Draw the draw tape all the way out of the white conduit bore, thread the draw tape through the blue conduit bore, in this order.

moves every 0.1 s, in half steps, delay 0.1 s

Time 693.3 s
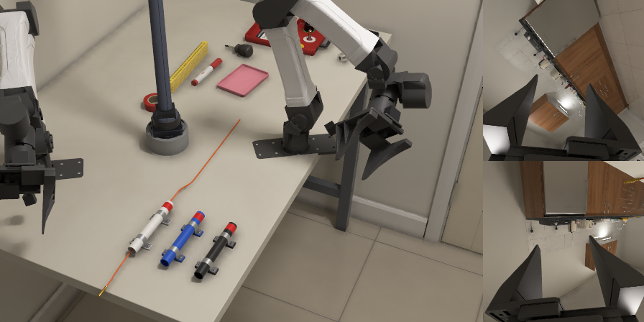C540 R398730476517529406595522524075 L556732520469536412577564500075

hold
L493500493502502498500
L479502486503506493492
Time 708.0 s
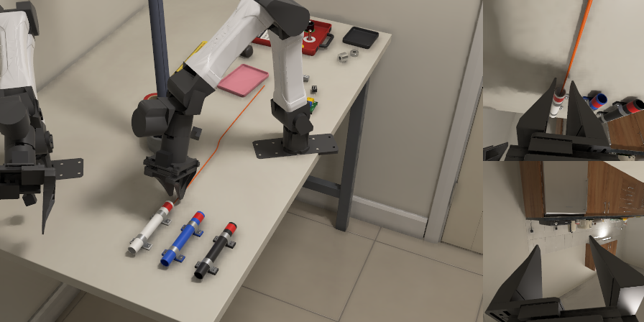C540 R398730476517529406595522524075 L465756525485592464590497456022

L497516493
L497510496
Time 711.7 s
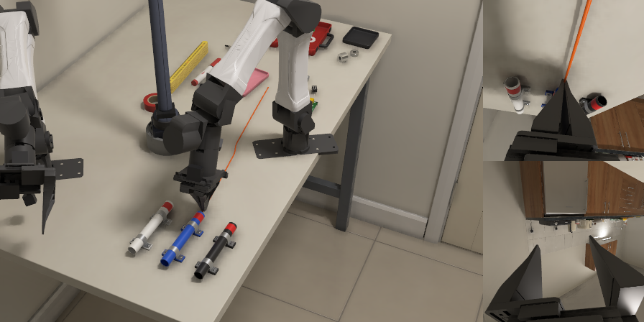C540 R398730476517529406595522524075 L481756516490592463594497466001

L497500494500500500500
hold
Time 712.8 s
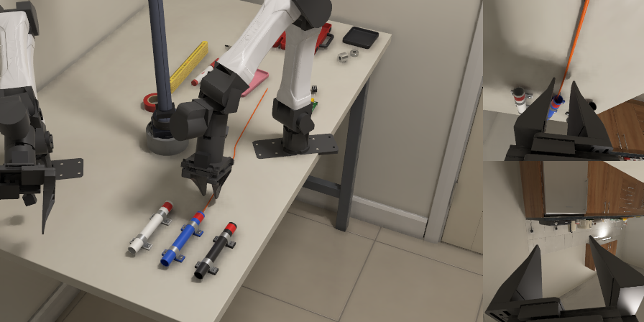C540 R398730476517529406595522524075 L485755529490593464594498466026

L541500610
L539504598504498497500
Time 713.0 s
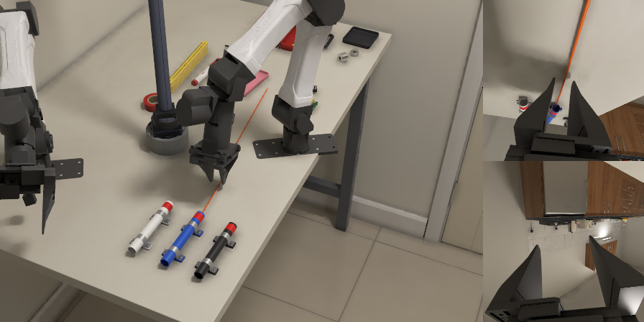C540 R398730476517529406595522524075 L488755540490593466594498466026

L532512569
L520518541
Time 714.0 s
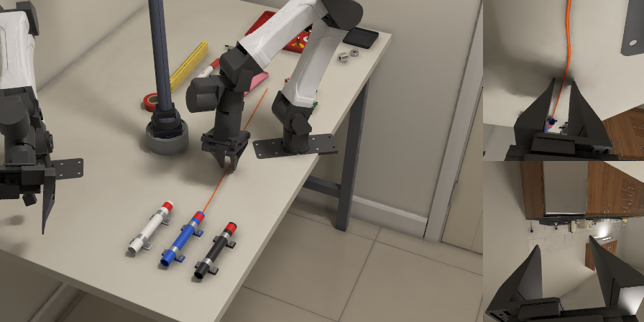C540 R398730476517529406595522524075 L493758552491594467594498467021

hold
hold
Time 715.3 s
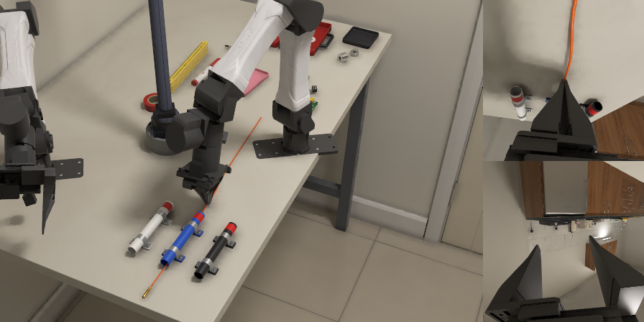C540 R398730476517529406595522524075 L482756520490594469593497462001

L493502473
L496502489500500500524
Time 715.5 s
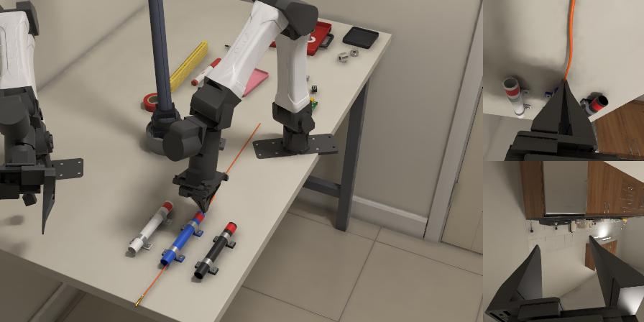C540 R398730476517529406595522524075 L481756515490594469592497461001

hold
L499500496500500500500
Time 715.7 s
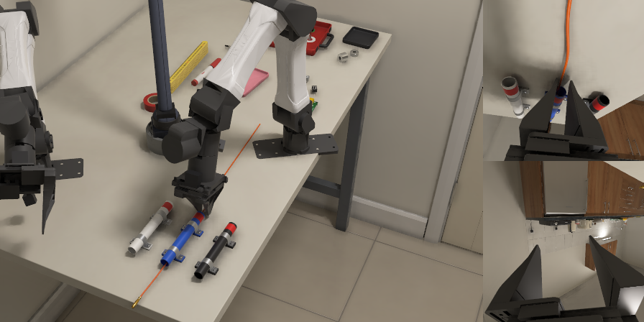C540 R398730476517529406595522524075 L481757515490595469592497461025

hold
hold
L498500498
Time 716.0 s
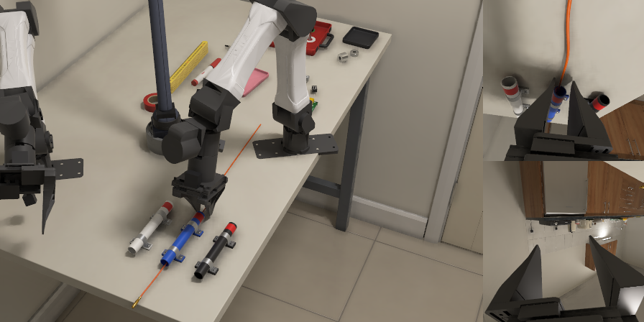C540 R398730476517529406595522524075 L481757515490595469592497462025

hold
hold
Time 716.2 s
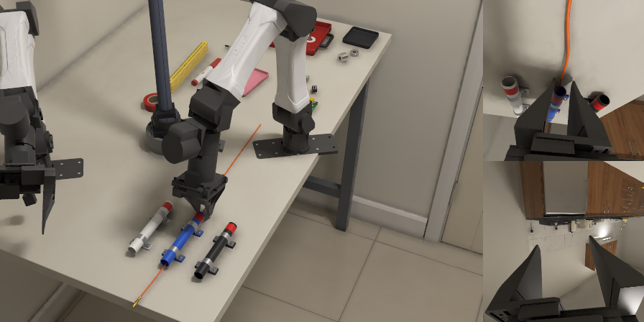C540 R398730476517529406595522524075 L481757515490594469592497461025

hold
hold
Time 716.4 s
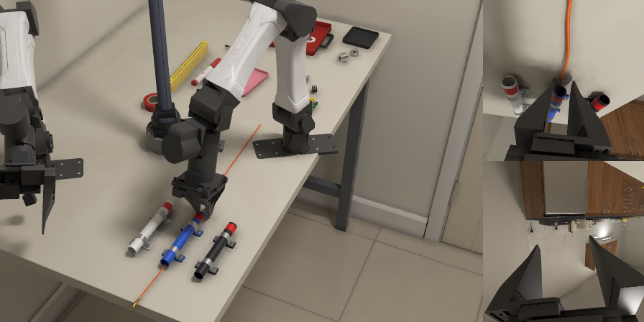C540 R398730476517529406595522524075 L481757515490594469592497461025

hold
L500486502500500500506
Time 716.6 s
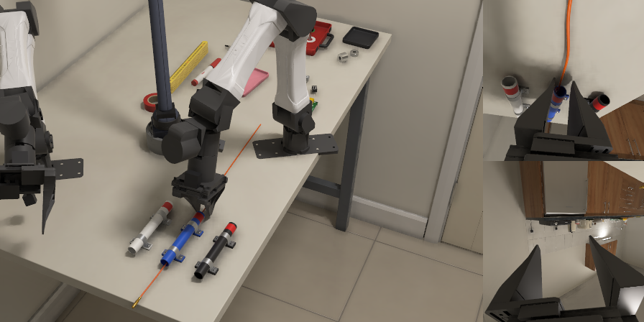C540 R398730476517529406595522524075 L481757515490594469592497461025

L503470506500500500523
L509440515496500501500
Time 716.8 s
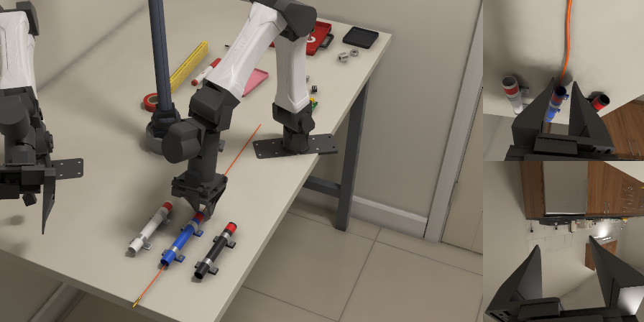C540 R398730476517529406595522524075 L481756515490595469592497461031

L510414522493500503520
L512400528489500506500
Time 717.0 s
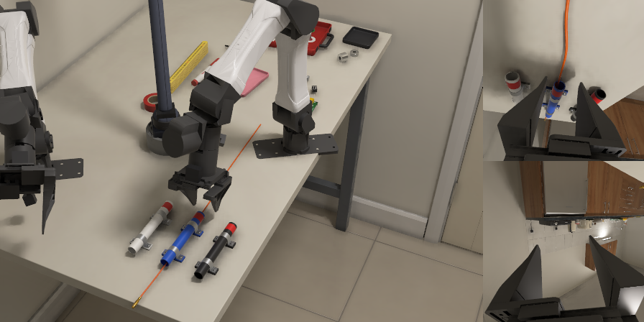C540 R398730476517529406595522524075 L482751516490594469592497461048

L512402530487500507507
L511426526489500504500
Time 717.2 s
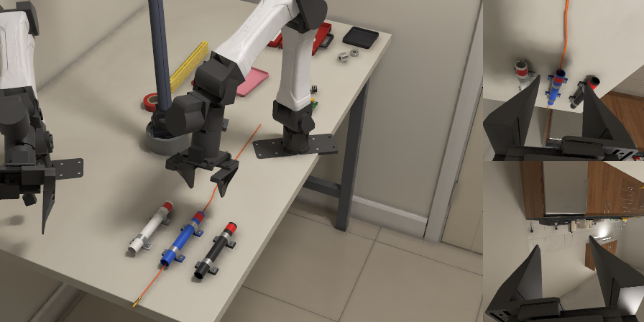C540 R398730476517529406595522524075 L483742519488593465592497461068

L510450519
L506474509498500500500
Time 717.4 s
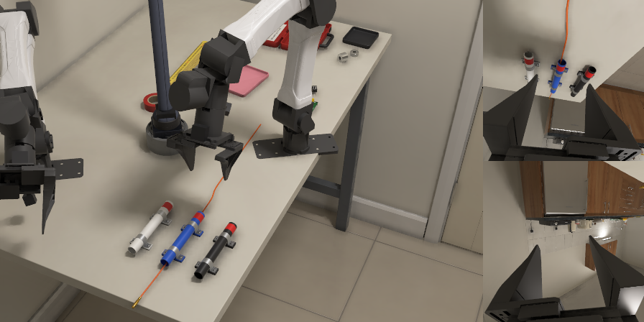C540 R398730476517529406595522524075 L484734521486591461592497461075

hold
hold
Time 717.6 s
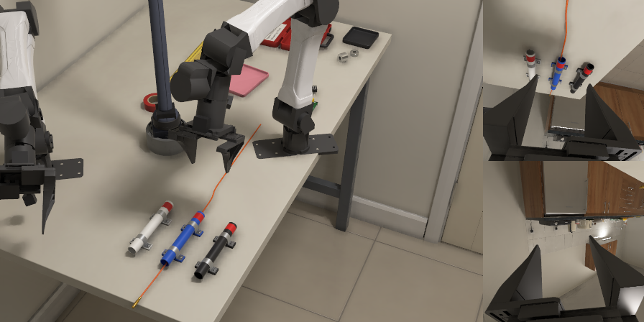C540 R398730476517529406594522524075 L485731522486591461592497461075

hold
hold
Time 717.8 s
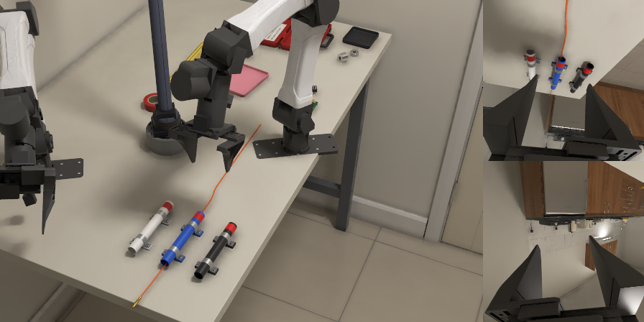C540 R398730476517529406595522524075 L485731523486591461592497461075

hold
hold
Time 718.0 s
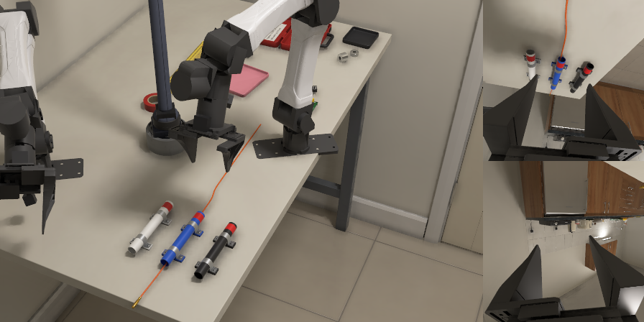C540 R398730476517529406595522524075 L485731523486591461592497461075

hold
hold
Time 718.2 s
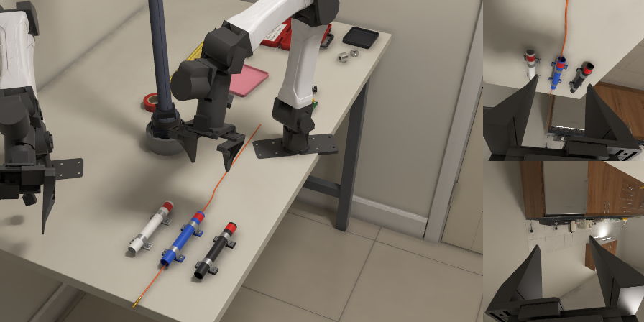C540 R398730476517529406595522524075 L485731523486591461592497461075

hold
hold
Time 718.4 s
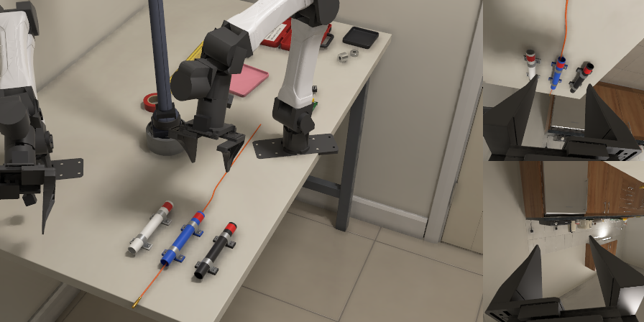C540 R398730476517529406595522524075 L485731523486591461592497461075

done
